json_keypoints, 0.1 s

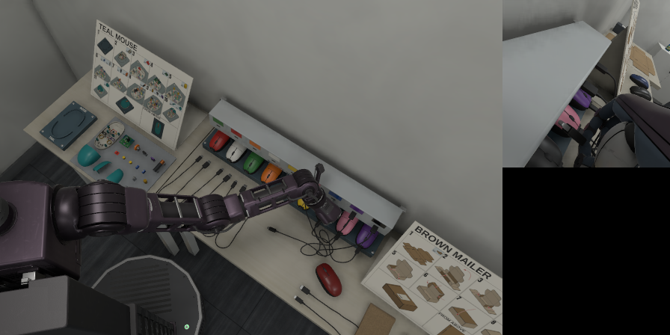R 119 -719 119, 15 -8 -99, -72 -70 -5, 0, tips 14 35 91, 17 42 92, 5 37 57, -9 35 50, -18 34 46. Base. Camera -248 -398 1293, 43 -9 -90, -16 -99 2
{"arm": {"points": [100.9, -709.4, 237.3, 125.7, -711.9, 119.5, 111.4, -725.9, 118.4], "thumb": [14.3, 34.8, 91.0], "index": [16.8, 42.2, 91.8], "middle": [5.2, 36.8, 56.8], "ring": [-8.8, 34.5, 50.4], "little": [-18.3, 34.1, 45.7]}, "base": [0.0, 0.0, 0.000]}

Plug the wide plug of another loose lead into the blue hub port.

{"arm": {"points": [106.9, -709.0, 236.0, 125.3, -712.3, 117.1, 111.0, -726.4, 117.0], "thumb": [15.4, 38.9, 88.9], "index": [17.1, 38.4, 89.7], "middle": [5.2, 36.8, 56.9], "ring": [-8.9, 35.0, 49.9], "little": [-17.9, 34.1, 45.8]}, "base": [0.0, 0.1, 0.000]}
